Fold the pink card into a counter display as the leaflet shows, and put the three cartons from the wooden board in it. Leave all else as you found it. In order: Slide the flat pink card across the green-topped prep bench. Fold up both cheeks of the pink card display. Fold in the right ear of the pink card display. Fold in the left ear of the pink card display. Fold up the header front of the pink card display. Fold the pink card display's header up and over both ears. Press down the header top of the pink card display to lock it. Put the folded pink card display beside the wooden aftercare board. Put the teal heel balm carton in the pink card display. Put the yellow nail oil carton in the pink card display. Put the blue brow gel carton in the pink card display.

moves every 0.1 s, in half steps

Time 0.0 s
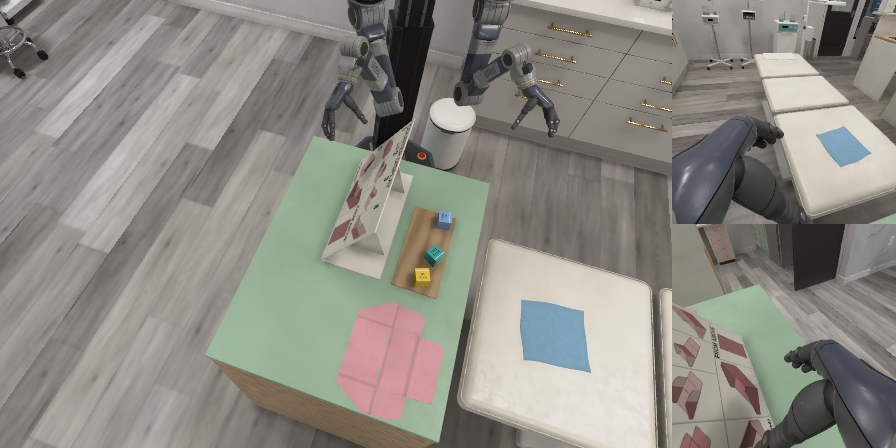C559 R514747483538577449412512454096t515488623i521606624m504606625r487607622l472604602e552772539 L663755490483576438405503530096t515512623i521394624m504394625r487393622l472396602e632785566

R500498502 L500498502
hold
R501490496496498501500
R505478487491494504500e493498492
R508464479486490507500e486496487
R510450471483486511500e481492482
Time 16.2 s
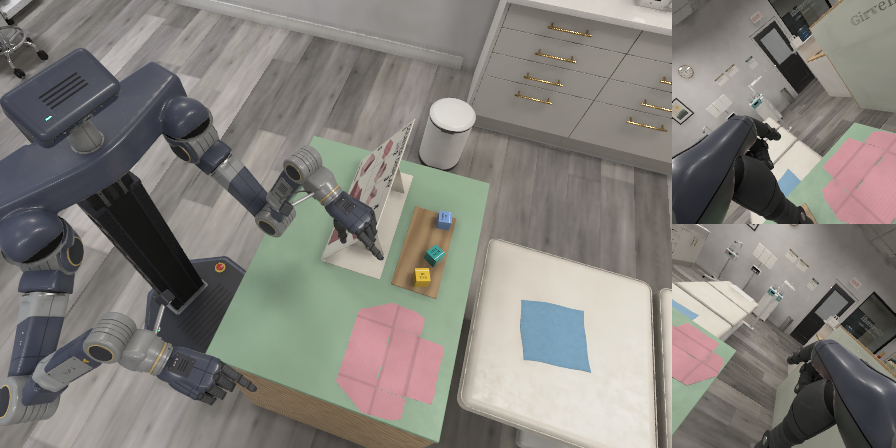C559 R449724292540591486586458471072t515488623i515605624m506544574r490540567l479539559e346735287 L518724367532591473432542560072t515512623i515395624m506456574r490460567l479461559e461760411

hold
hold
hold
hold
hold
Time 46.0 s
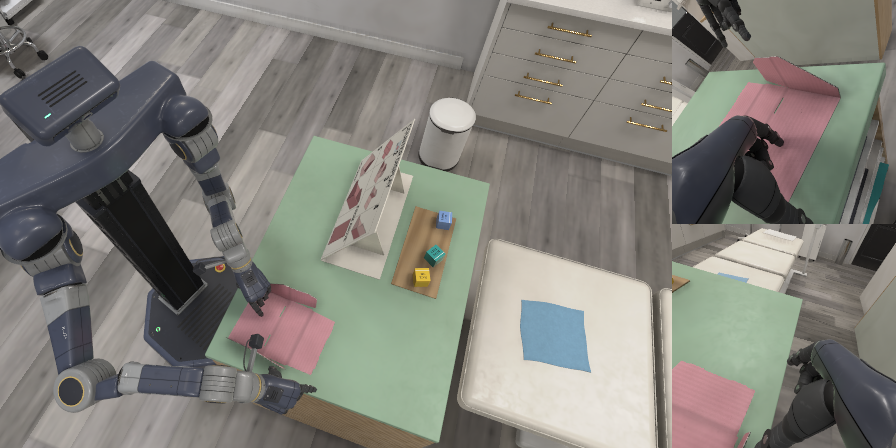C559 R477778303513591539591505458071t515488623i515604624m506543574r490540566l478539559e369745295 L444798363498600503445496583067t515513623i516406626m506456574r490460566l478461560e411789445

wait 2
Li501496499
Li501495499
hold
Li501494498
hold
R500502502
R496516507 Li501495500
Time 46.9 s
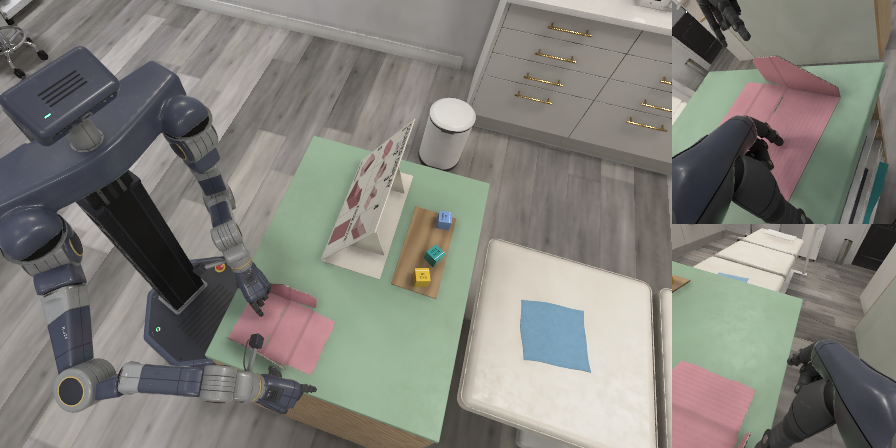C559 R477778303513591539591505458071t515488623i515604624m506543574r490540566l478539559e369745295 L444798363498600503445496583067t515513623i516405625m506456574r490460566l478461560e411789445

R493538515 Li501495500
R494562519 Li501496500
R500580520e494534517
R507570524500498502500
R514548530498496502500
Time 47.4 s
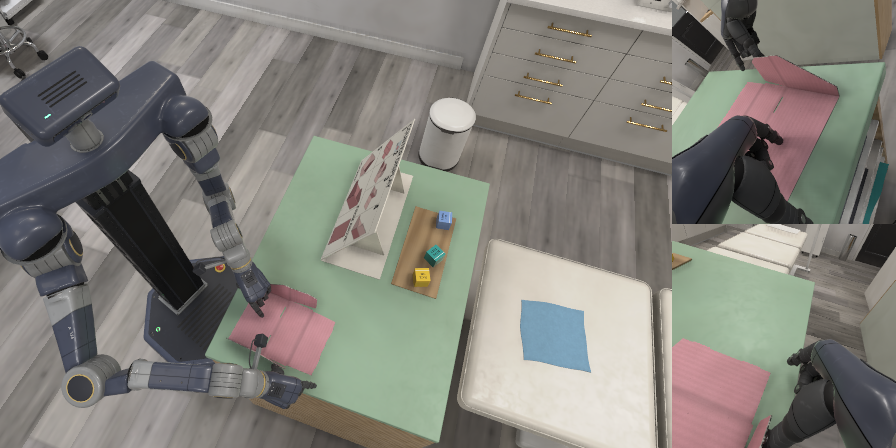C559 R476794308512591539591506459071t515488623i515604624m506543574r490540566l478539559e368752298 L444798363498600503445496583068t515513623i516403626m506456574r490460566l478461560e411789445

R519522537494494501500
R517502544491492502500 Li500498499
R514494550489492504500
R507496553489490504500t501500500
R499496553489490504500t502500500e516488499
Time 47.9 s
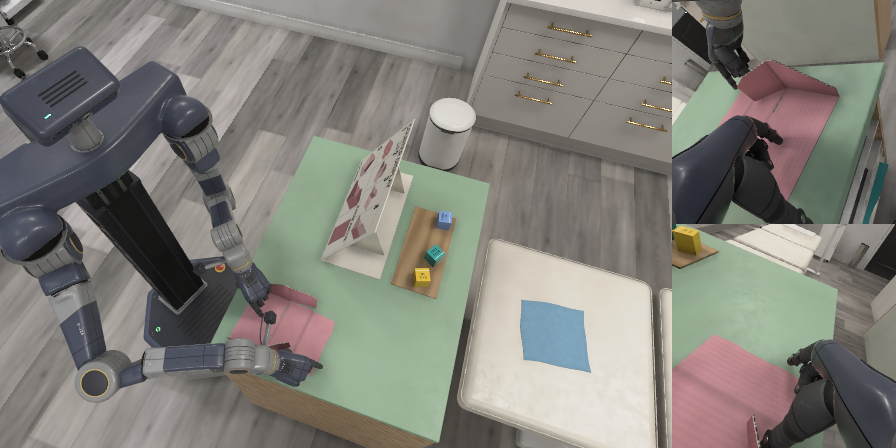C559 R480797321506595531594505467071t514488623i515604624m506543574r490540566l478539559e374752301 L444799363498600503445496583068t515512623i515402625m506456574r490460566l478461560e411789445

R492498549489490504500
R484500548491490504500 Li501500500
R476502546491488504500
R467500540489488504500t501499500 Li500502501
R461500533489488504500 Li500503501
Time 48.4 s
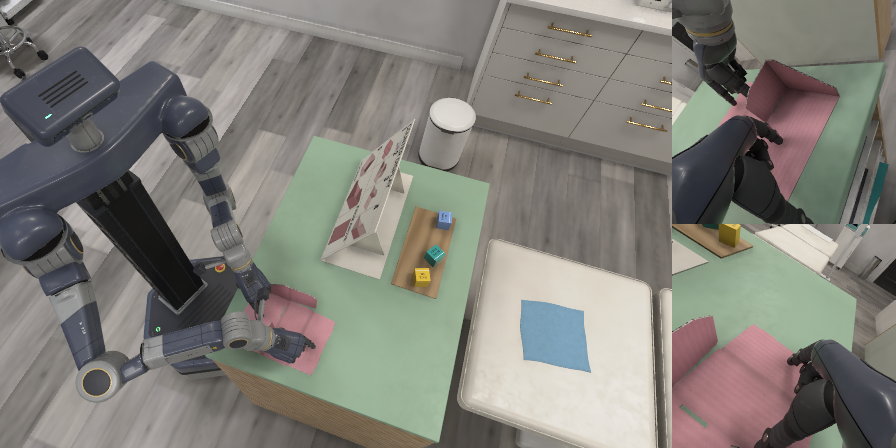C559 R473797333500598521597505476070t515488623i515604624m506543574r490540566l478539559e374751301 L444798363498600503445496583068t515512623i516403625m506456574r490460566l478461560e411789445

R456500524489488502500e480498490
R454500515489488502500 Li500503501
R453500502493492503500
R453500492496496501500 Li501504501
R457500483498498502500
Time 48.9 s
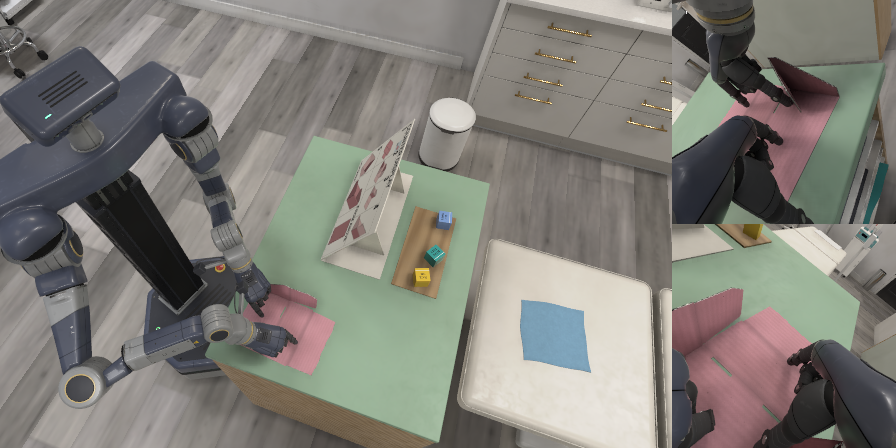C559 R462797334498599515598504483071t516488623i515604624m506543574r490540566l478539559e366752298 L444798363498600503445496583068t515512623i515403626m506456574r490460566l478461560e411789445

R464502478 Li501503501
R491502494t499499499
R525500516
R553500521502502500500t499500500e551490509
R565500512509508498500e556490514 Li501502500
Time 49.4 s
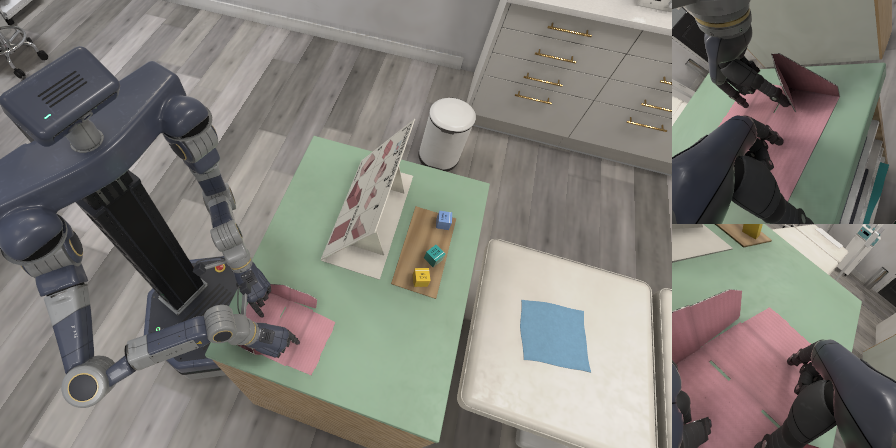C559 R465797335497599516598505482071t515487623i515604624m506543574r490540566l478539559e367752298 L444798363498600503445496583068t515512623i516404626m506456574r490460566l478461560e411789445

R567500492513514497500e544494513 Li500501500
R561500470515516495500
R547498459513516495500 Li500501500
R533498460511514496500 L498510502i500501500
R518482471507508497500 L497498504i501500500
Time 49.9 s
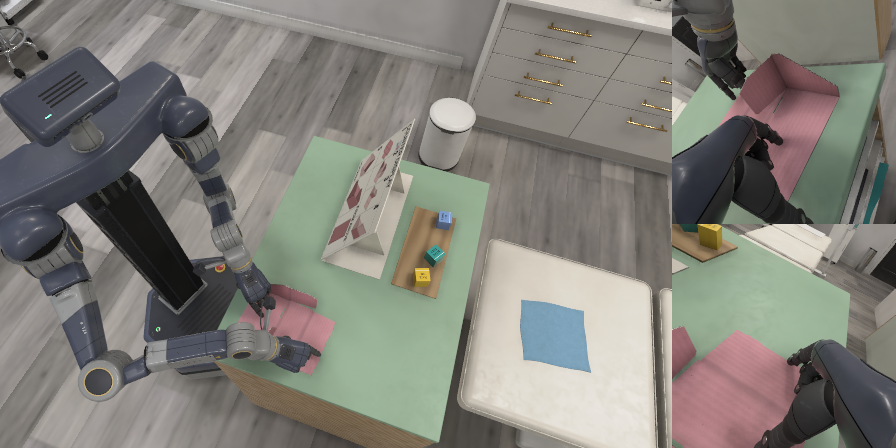C559 R478797328503596528595506471071t515488623i515604624m506543574r490540566l478539559e375751301 L444798363498600503445496583068t515512623i515403626m506456574r490460566l478461560e411789444

R507460485 L497480504
R498432491500502498500e503468484 L500442502i500501500
R491410496e503458478 L500408502i499494499
R455426499496494501500 L524408501497492505500i499492498
R414460500489484502500 L557428502490482508500i499492498
